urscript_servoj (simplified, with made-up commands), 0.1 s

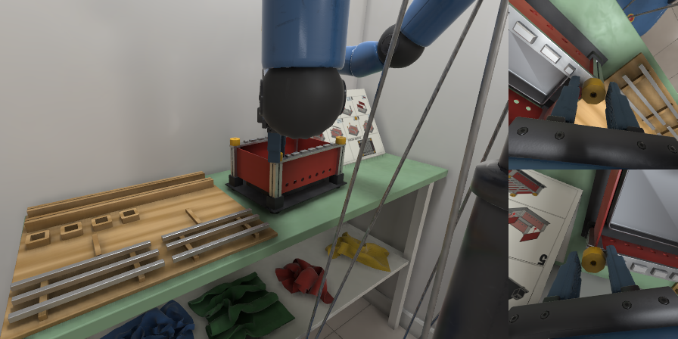R joints -18 33 59 0 -92 -29, 601 -45 158, 0 0 -100, -73 68 0, 37. L joints -17 -13 119 0 -106 71, 340 134 157, 0 0 -100, -81 59 0, 37. Torso joints 845. Base. Camera -263 379 362, 89 -28 -35, -30 -95 0
right: servoj([-0.3159, 0.5763, 1.0371, 0.0024, -1.6114, -0.5054])
right: rq_move(155)
left: servoj([-0.3044, -0.2194, 2.0740, 0.0004, -1.8575, 1.2460])
left: rq_move(154)
set_torso([0.845])
set_base([0.000, 0.000, 0.0000])

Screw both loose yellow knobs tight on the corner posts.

right: servoj([-0.3154, 0.5785, 1.0320, 0.0030, -1.6099, -0.8810])
left: servoj([-0.3004, -0.2209, 2.0743, 0.0018, -1.8561, 1.6960])
set_base([0.000, 0.000, -0.0001])
